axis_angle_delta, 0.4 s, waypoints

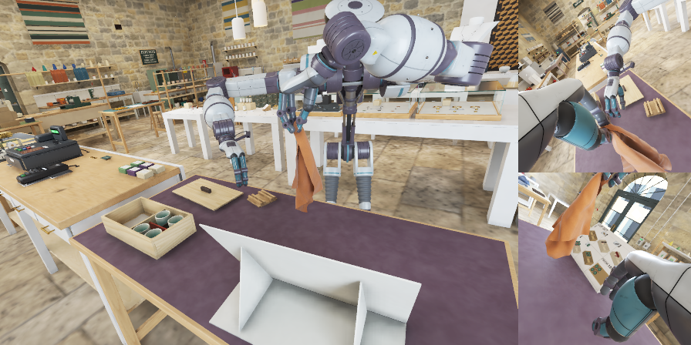R 617 -425 1014, 33 17 -93, 83 42 38, 45, tips 21 25 153, 30 91 155, 6 91 154. L 721 -197 1243, -5 -13 -99, 39 91 -14, 0, tips 21 -52 154, 31 -66 155, 4 -62 155. Base. Camera 1463 -105 1421, -88 -26 -39, -24 97 -11

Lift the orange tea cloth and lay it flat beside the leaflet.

right position: 0.6 0.2 0.5; rotation: 0.46 0.86 0.22 2.3; gripper: 4.7; thumb: 0.0 -0.2 0.0; index: 0.0 0.2 0.0; middle: 0.0 0.2 0.0
left position: -0.5 -0.2 0.0; rotation: 0.00 0.00 -1.00 2.0; gripper: 0.0; thumb: 0.3 -2.9 -1.2; index: -0.2 1.9 -0.8; middle: 0.3 1.0 -0.6
base: 0.0 0.0 0.0
